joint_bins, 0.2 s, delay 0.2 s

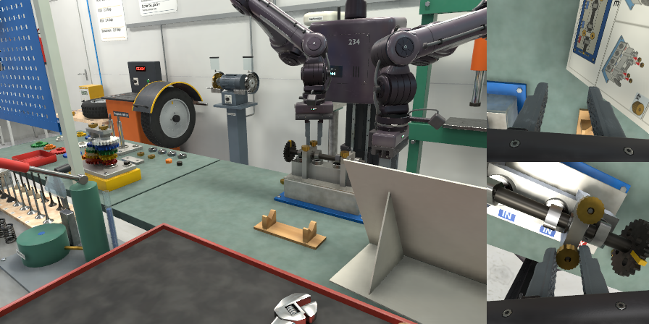R joints 127 9 -120 123 -51 19 -6, 333 -5 1046, 0 0 -100, 46 -89 0, 23. L joints 110 46 -118 91 -76 13 43, 522 279 1039, 0 0 -100, 100 -1 0, 42. Torso joints 815. Base. Camera 1321 496 1360, -74 -59 -32, -61 79 -5

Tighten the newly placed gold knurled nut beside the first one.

119 132 136 127 117 124 213 0 128 128 128 128 128 128 128 96 128 128 128 128
